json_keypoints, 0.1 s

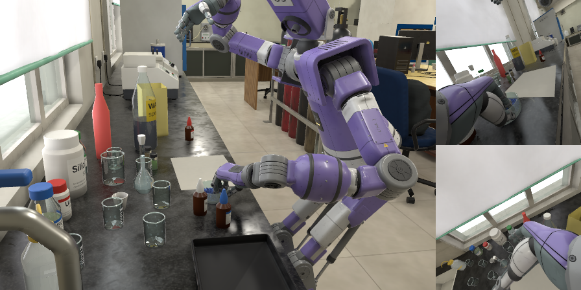R 459 -52 1266, 17 80 -57, 86 -41 -32, 96, tips 15 -12 123, 21 106 124, 4 106 125, -13 107 122. L 395 220 824, 12 -45 -88, -65 63 -42, 0, tips 17 -39 124, 21 -54 126, 5 -48 122, -13 -51 122. Camera 591 1204 1302, -16 -93 -32, -99 16 2
{"right": {"points": [438.7, -148.6, 1334.1, 409.8, -28.4, 1284.3, 509.1, -75.7, 1247.5], "thumb": [14.9, -12.0, 123.1], "index": [21.1, 105.6, 124.2], "middle": [3.9, 106.3, 125.3], "ring": [-12.6, 106.7, 121.6]}, "left": {"points": [380.4, 274.2, 929.8, 388.8, 226.4, 819.6, 401.9, 213.7, 827.9], "thumb": [16.9, -39.3, 123.8], "index": [21.4, -53.7, 126.4], "middle": [5.3, -48.2, 122.2], "ring": [-13.3, -50.6, 121.8]}}

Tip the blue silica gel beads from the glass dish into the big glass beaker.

{"right": {"points": [438.7, -148.6, 1334.1, 409.7, -28.4, 1284.3, 509.1, -75.7, 1247.5]}, "left": {"points": [380.3, 274.3, 939.7, 388.8, 226.4, 829.6, 401.9, 213.7, 837.9], "thumb": [20.7, -77.2, 102.8], "index": [18.2, -26.7, 112.4], "middle": [5.1, -42.8, 119.1], "ring": [-11.9, -44.0, 118.6]}}
